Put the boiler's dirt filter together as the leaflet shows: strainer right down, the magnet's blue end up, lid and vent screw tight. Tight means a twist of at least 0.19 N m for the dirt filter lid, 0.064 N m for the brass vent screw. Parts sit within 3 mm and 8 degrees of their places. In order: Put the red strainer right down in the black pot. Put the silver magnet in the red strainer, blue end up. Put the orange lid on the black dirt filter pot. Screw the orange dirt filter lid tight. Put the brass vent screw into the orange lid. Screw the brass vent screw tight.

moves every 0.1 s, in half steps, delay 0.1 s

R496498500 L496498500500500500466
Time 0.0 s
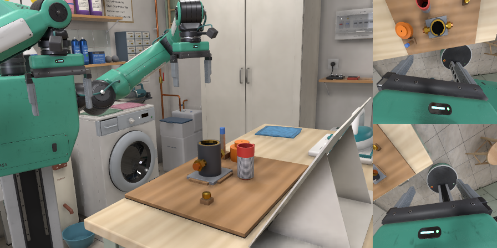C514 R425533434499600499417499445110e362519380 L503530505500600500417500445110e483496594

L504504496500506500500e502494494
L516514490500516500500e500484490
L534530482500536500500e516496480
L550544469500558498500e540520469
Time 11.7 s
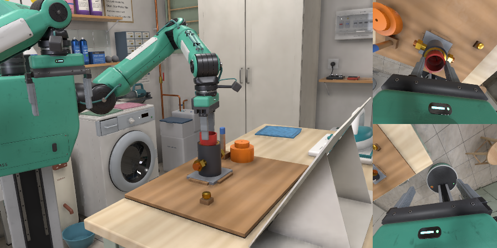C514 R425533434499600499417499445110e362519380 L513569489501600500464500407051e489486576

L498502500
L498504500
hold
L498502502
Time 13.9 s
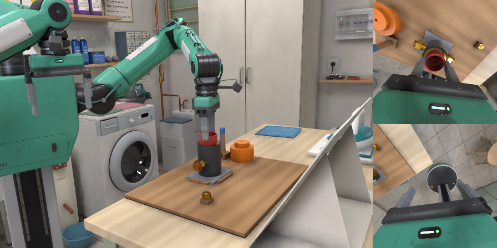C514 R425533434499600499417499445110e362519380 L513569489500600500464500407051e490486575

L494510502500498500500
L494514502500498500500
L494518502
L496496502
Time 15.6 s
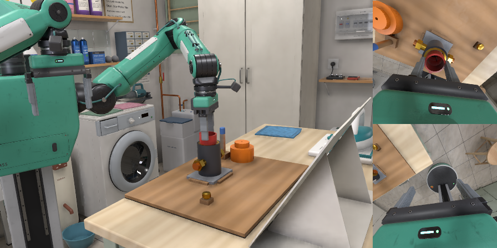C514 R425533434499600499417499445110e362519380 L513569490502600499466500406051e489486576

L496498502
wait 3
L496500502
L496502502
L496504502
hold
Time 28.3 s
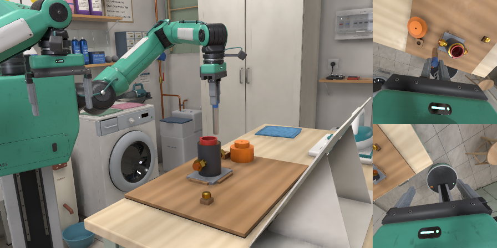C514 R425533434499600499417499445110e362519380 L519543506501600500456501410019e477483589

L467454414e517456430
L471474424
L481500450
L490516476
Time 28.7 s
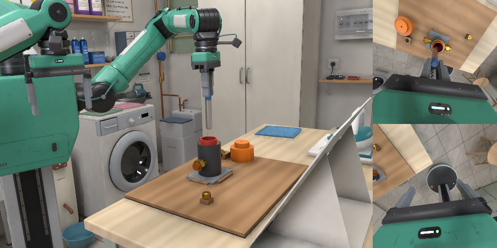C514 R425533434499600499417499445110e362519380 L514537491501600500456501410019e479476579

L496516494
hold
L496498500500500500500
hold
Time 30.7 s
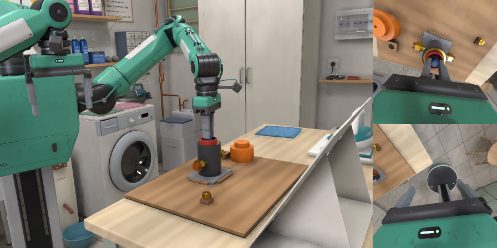C514 R425533434499600499417499445110e362519380 L513569489500600500456500410019e488484574

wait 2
L496498502500500500519
hold
L496494500
L498486500
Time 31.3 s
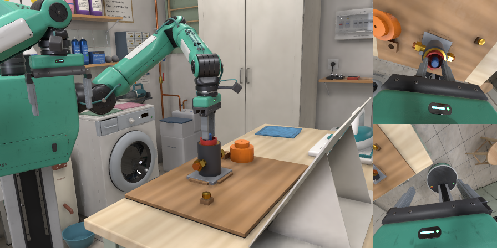C514 R425533434499600499417499445110e362519380 L513570489500600500456500410038e489484574

L498472502500494500500
L500460504500488500536
L512454518500480498500
L527458536500470498500
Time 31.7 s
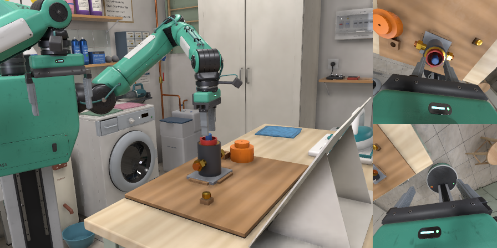C514 R425533434499600499417499445110e362519380 L514565490500600500459500409059e487482575

L547476557500466500500e478496526
L559500573500464500500e484504528
L563518577500464500500e492512526
L563530577500466500500e496516520
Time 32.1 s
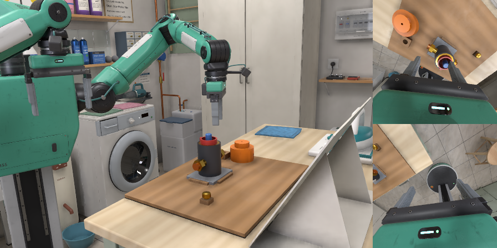C514 R425533434499600499417499445110e362519380 L523560500500600500482500402074e482482581

L563538575502466500500
L559542571502466498500
L553542565502466498500
L545540555500470498500
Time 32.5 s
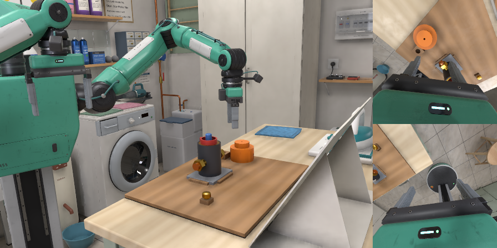C514 R425533434499600499417499445110e362519380 L537568515500600500507500400074e481485586

L531534538500478500500
L516524524500488500500
L506512512502494498500
hold
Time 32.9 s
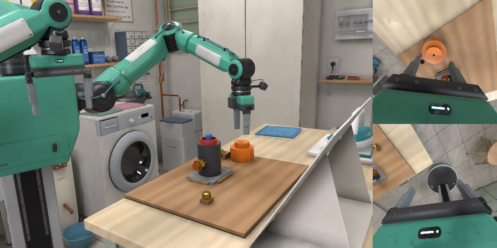C514 R425533434499600499417499445110e362519380 L544576524499600500523500403074e483488587

hold
hold
L498508500e508502494
L496522500e512506494
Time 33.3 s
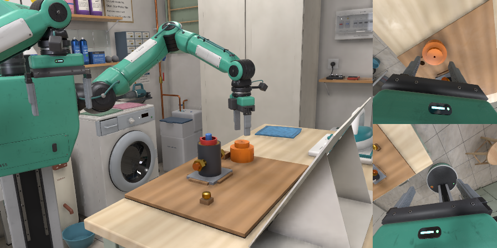C514 R425533434499600499417499445110e362519380 L545577524500600500524500403074e483488587

L496534502e514512496
L496538502e516518496
L496534502e514518498
L496526500e512514496
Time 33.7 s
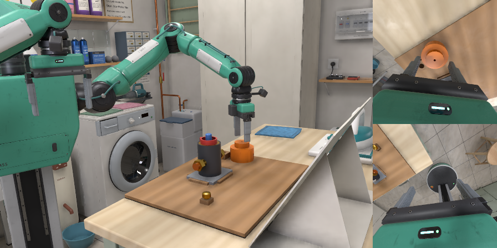C514 R425533434499600499417499445110e362519380 L545584525500600500524500403074e486490586

L496516500e510510496
L496506500e508508498
L498500500e506506500
Le504504498
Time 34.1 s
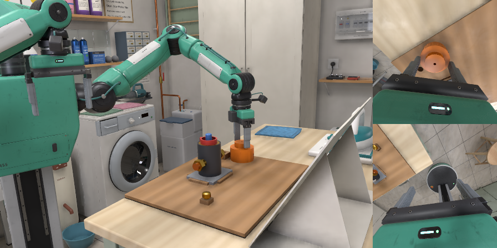C514 R425533434499600499417499445110e362519380 L545588525500600501524500403074e486491586

hold
L496496500500500500466
hold
L496498502
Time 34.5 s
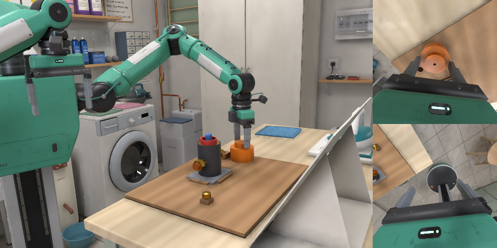C514 R425533434499600499417499445110e362519380 L545588524500600500524500403067e486491586

hold
hold
hold
L498482500500494500500
L494460496500486500500
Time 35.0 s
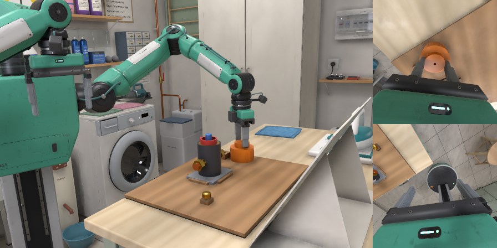C514 R425533434499600499417499445110e362519380 L544588524500600500524500403050e486491586

L486432486500474500500
L474414474500464500500
L463410463500458500500e472444476
L455414453500456500500e472440468
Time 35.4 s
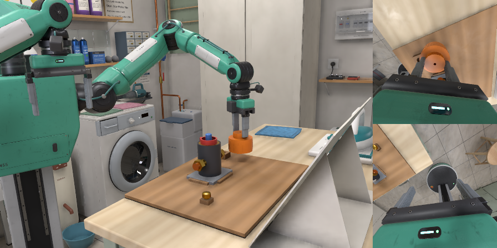C514 R425533434499600499417499445110e362519380 L542576522500600500541500409050e482485585

L451420447498456500500e474446468
L447426445498458500500e482470482
L445430441500458500500e494490492
L443436439500458500500e506506498
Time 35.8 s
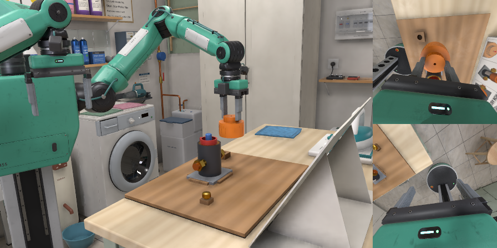C514 R425533434499600499417499445110e362519380 L533559511500600500568500426050e476474580

L441442435500456500500e510502490
L439452433498456500500e514498482
L441472437498460500500e516494474
L449492447498464502500e520502476
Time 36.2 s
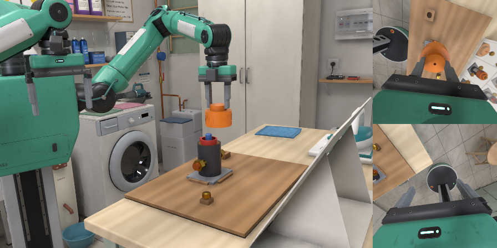C514 R425533434499600499417499445110e362519380 L521547497501600501587500451050e476473578

L468512466498474502500e518506482
L484522484500484500500e514506486
L494516496500492500500e508502492
hold
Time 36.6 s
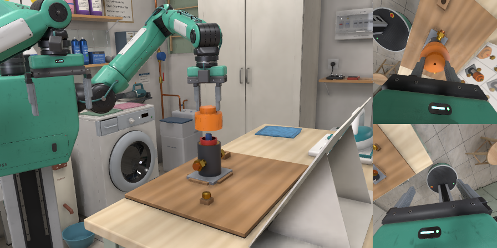C514 R425533434499600499417499445110e362519380 L513549489500600501595500470050e479474574

hold
L496496502
hold
L498506500
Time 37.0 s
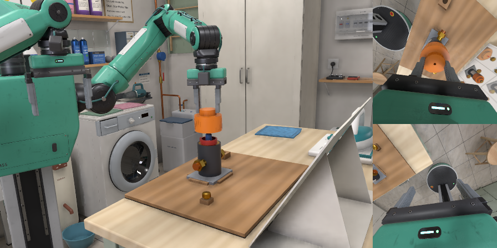C514 R425533434499600499417499445110e362519380 L513550490500600500596500471050e479474574

L498516500
L496526502
L496534502
L496532500
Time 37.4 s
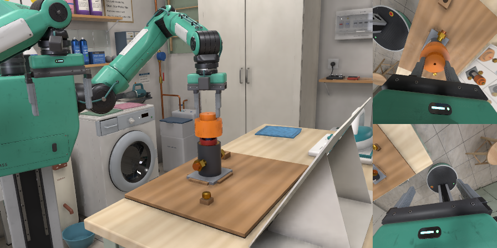C514 R425533434499600499417499445110e362519380 L514554490500600500596500471050e480474574

L496526500
L498518500
L496510502
L496504502
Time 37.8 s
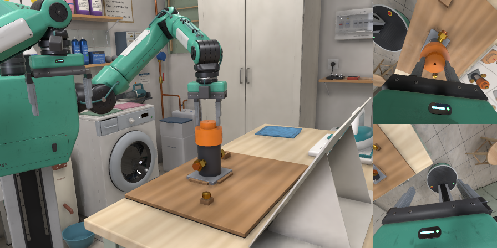C514 R425533434499600499417499445110e362519380 L514560489500600500596500471050e482476573

hold
hold
L496498500500502500500
L496498500500516500500
L496500500500536500500
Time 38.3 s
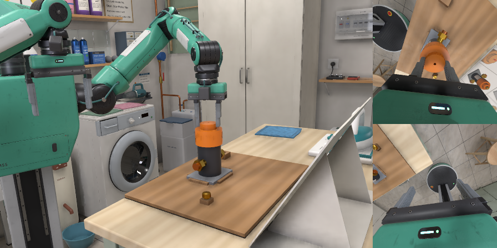C514 R425533434499600499417499445110e362519380 L513560489500600500595500469050e483476573

L496502500500562500500
L498502500500582500500
L498500500500592500500
L498500500500596500500
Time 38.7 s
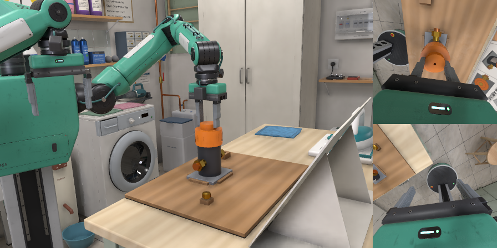C514 R425533434499600499417499445110e362519380 L514560489500600501570500429050e487482576

L498500502500596500500
L498500502500596502500
L498500504500596500500
L498502504500594500500
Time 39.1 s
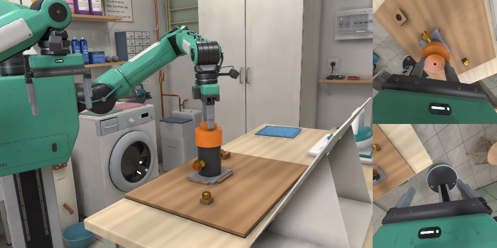C514 R425533434499600499417499445110e362519380 L514561489500600500508500400050e492493579

L496500504500594500500
L496500504500596500500
L496502504500596500500
L494502504500594500500
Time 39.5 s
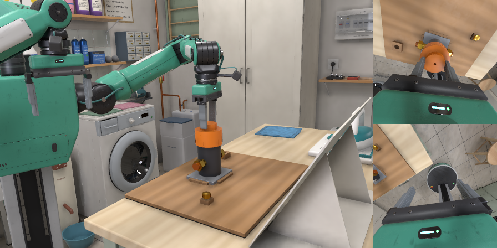C514 R425533434499600499417499445110e362519380 L514561489500600500436500423050e496504581

L494500504502594500500
L494500502502594500500
L494500502502596500500
L494502502502596500500
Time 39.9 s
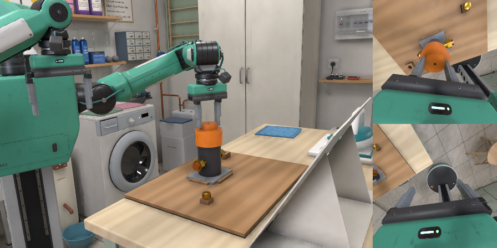C514 R425533434499600499417499445110e362519380 L513561489500600499404500473050e498508582

L496502502502594500500
L496500502502594500500
L496500502500596500500
L496500502500596500500
